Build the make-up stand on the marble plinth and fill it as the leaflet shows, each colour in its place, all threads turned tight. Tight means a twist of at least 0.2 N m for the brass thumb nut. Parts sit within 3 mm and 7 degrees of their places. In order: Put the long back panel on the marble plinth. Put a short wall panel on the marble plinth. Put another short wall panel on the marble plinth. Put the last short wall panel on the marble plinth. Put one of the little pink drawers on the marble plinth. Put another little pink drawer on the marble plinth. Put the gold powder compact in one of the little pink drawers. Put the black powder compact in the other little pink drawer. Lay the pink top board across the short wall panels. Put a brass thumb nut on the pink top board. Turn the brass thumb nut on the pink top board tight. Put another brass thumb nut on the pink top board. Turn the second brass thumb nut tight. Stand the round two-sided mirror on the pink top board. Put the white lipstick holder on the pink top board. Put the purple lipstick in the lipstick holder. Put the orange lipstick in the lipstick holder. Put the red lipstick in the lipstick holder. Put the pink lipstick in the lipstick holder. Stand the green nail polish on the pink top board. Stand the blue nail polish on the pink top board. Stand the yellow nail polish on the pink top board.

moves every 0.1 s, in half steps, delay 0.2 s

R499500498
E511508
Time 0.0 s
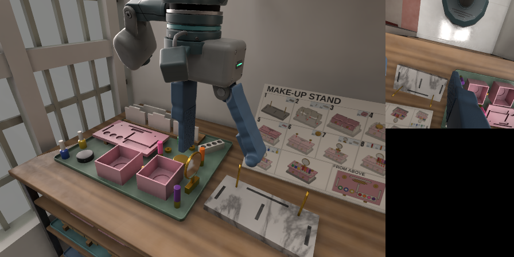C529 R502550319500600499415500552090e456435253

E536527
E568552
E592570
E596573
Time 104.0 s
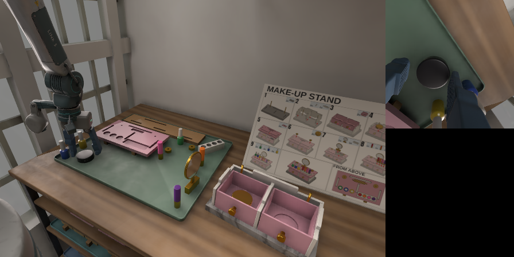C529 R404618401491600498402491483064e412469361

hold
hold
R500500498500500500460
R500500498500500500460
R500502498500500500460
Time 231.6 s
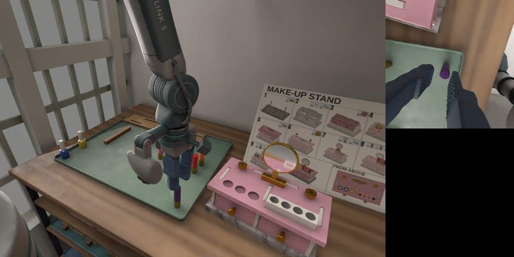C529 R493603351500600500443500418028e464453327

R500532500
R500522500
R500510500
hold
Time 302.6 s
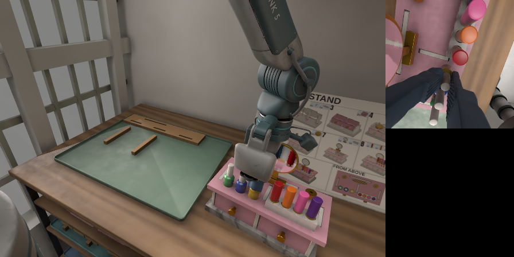C529 R541592342496600498444496417013e481461315

hold
hold
hold
hold
hold
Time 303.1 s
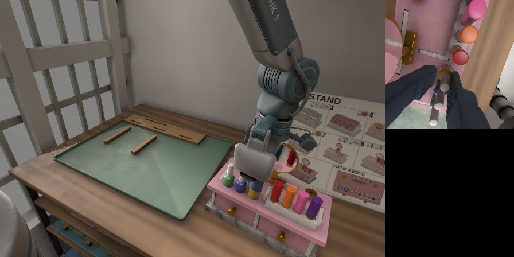C529 R541593342496600498444496417024e481462315

R499496498
R498486497
R496466498
R495438496
R496414491502500499526
R497400478502500496500
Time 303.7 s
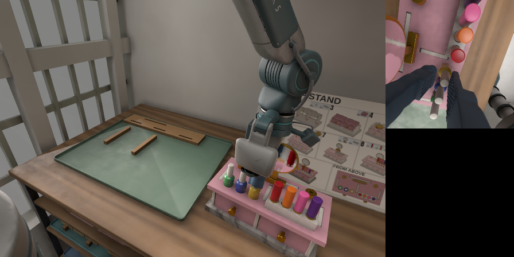C529 R541588341496600498444496417024e480460315

R496410469502500496500
R497436466502500496500
R497468473502500496500
R498488487
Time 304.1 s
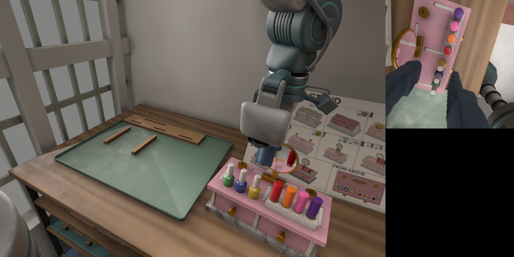C529 R541569337499600499444499417050e471450309

R498496497500500500500
hold
hold
hold
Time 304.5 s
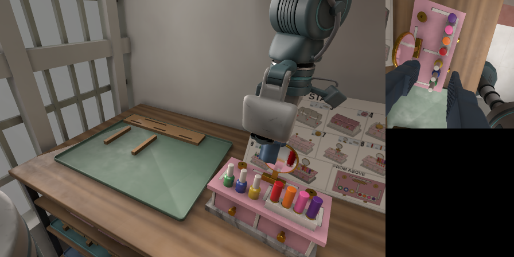C529 R541567334500600500444500417050e468447306

hold
hold
hold
hold
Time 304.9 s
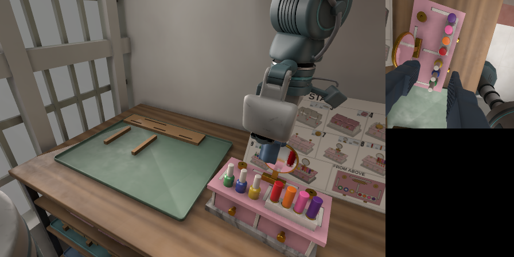C529 R541567334500600500444500417050e469447306

hold
hold
hold
hold
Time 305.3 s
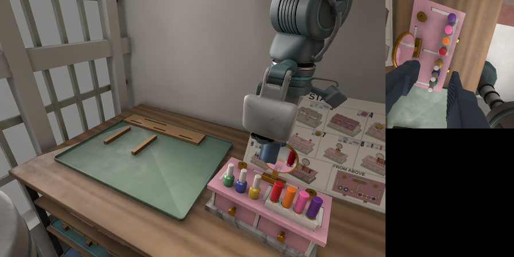C529 R541567334500600500444500417050e469447306

done
